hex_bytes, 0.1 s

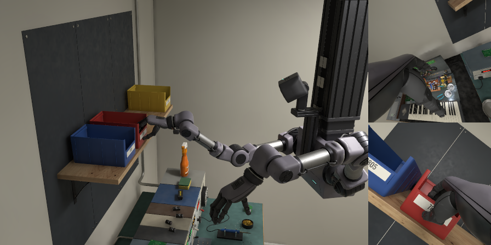R -201 656 1615, -69 73 3, -73 -69 2, 22, tips 15 27 124, 22 65 125, 5 62 125, -12 60 122, -31 62 109. L 153 689 1018, 0 100 0, 98 0 17, 96, tips 15 12 123, 26 -105 124, 5 -106 125, -16 -106 122, -40 -102 103. Base. Camera 705, 0 35 94, 100 0 0

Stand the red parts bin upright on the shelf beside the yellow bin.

800800800800800800CCD8008008007FE7F08008007EC8008027E78008037F0800800800800800800800000800800800800800800800800800800800800800800800800800800
